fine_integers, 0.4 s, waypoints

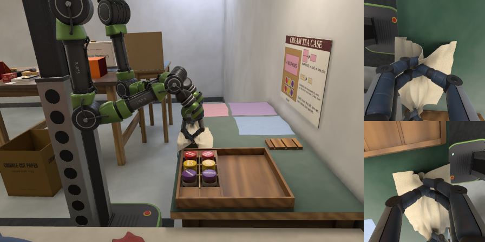R 458 -147 51, 0 -1 -100, -100 6 0, 0, tips 0 2 139, 12 6 142, -12 6 142. L 461 23 52, 0 0 -100, 100 3 0, 0, tips 0 -5 137, 12 -14 143, -12 -8 140. Base. Camera 481 -1097 487, -7 93 -35, 100 5 -5
45778,-14736,5145,21511,-22815,64,0,0,199,13913,1152,584,14224,-1151,593,14200,46119,2255,5236,21874,22529,15,0,0,-528,13660,1152,-1412,14326,-1152,-794,14005,0,0,0

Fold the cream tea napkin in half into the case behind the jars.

46067,-14678,8331,21313,-23006,57,0,0,1181,13332,1152,-745,13529,-1152,-699,13515,46332,2305,8347,21681,22728,9,0,0,-1105,13353,1151,-54,13711,-1151,466,13314,-16,1,-2
